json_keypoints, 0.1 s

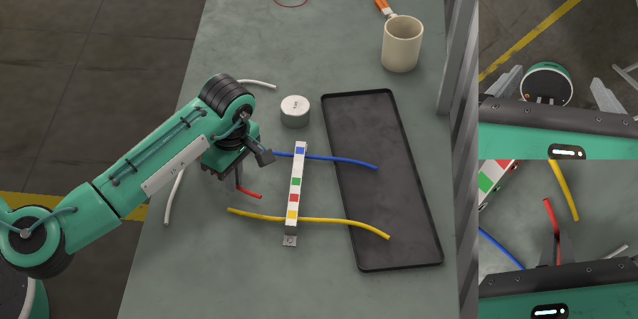R 592 -619 41, 0 0 -100, -96 -27 0, 7. L 632 -16 188, 0 0 -100, 0 -100 0, 110. Camera 121 -1349 1107, 36 54 -76, 80 -60 -4
{"right": {"points": [592.0, -619.7, 160.8, 604.7, -615.6, 40.8, 579.1, -622.7, 40.8]}, "left": {"points": [632.6, -16.2, 308.2, 632.4, -80.9, 188.0, 632.4, 49.1, 188.3]}}

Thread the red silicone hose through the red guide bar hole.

{"right": {"points": [601.0, -642.9, 155.1, 610.0, -638.1, 35.1, 593.0, -648.5, 35.1]}, "left": {"points": [632.7, -15.9, 308.1, 632.5, -80.8, 188.0, 632.5, 49.2, 188.1]}}
